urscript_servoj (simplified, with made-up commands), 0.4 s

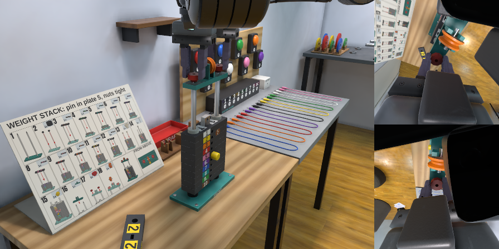R joints -22 11 -34 120 -29 -97 -43, 205 -56 372, 0 0 -100, 95 30 0, 30. L joints -17 18 -45 121 -3 -96 -22, 204 59 372, 0 0 -100, -96 -29 0, 30. Torso joints 772. Base. Camera -255 704 577, 55 -74 -40, -80 -60 0
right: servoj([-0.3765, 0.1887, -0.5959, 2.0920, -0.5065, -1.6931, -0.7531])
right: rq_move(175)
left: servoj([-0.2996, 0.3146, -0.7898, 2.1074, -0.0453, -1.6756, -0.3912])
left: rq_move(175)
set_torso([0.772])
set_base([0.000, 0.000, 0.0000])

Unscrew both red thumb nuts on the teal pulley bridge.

right: servoj([-0.4084, 0.0848, -0.4745, 2.0745, -0.8222, -1.7239, -1.4694])
right: rq_move(255)
left: servoj([-0.2344, 0.3572, -0.9131, 2.1044, 0.2601, -1.6852, 0.3144])
left: rq_move(255)
set_torso([0.771])
